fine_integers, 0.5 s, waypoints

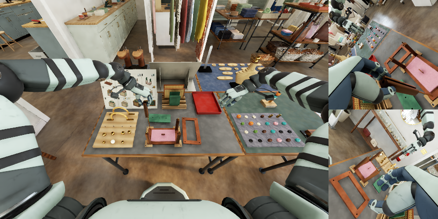R 515 -324 248, -3 17 -99, -14 98 17, 30, tips 13 18 104, 20 61 105, 5 61 106, -8 33 55. L 513 97 263, 0 0 -100, 0 100 0, 14, tips 13 -26 104, 20 -52 105, 5 -52 105, -8 -36 47. Base. Head 0 50. Camera 132 -1 679, 64 0 -77, 0 -100 0
51500,-32369,24816,2201,-31027,-2647,2975,1290,1838,10429,2020,6085,10512,493,6061,10554,-835,3344,5500,51303,9686,26274,-33,-31376,53,1380,1287,-2575,10403,1984,-5221,10500,468,-5208,10533,-835,-3573,4661,0,0,0,-10,8789

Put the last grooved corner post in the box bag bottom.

51507,-32385,24802,2201,-31024,-2645,2950,1309,1873,10420,2019,6091,10510,492,6067,10551,-837,3384,5459,51473,9508,25261,-37,-31370,43,0,1187,-3575,10203,1924,-4786,10318,454,-4732,10362,-833,-3576,4654,0,7,2,14,8788
